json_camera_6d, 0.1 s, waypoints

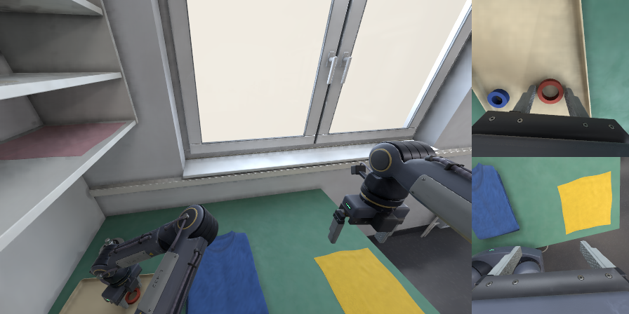R 301 199 417, 0 87 49, 100 0 1, 110. L -385 510 619, 0 87 49, 25 -47 84, 55. Base. Camera 770, 0 -87 -49
{"right": {"position": [0.301, 0.199, 0.417], "rotation": [-0.011, -0.490, 0.872, 1.000, -0.005, 0.010], "gripper": 0.110}, "left": {"position": [-0.385, 0.510, 0.619], "rotation": [-0.969, -0.121, 0.216, 0.248, -0.475, 0.845], "gripper": 0.055}, "base": [0.000, 0.000, 0.000]}

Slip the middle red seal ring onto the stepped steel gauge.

{"right": {"position": [0.301, 0.200, 0.417], "rotation": [-0.011, -0.490, 0.871, 1.000, -0.005, 0.010], "gripper": 0.110}, "left": {"position": [-0.385, 0.512, 0.620], "rotation": [-0.968, -0.125, 0.218, 0.252, -0.471, 0.845], "gripper": 0.055}, "base": [0.001, 0.000, 0.000]}
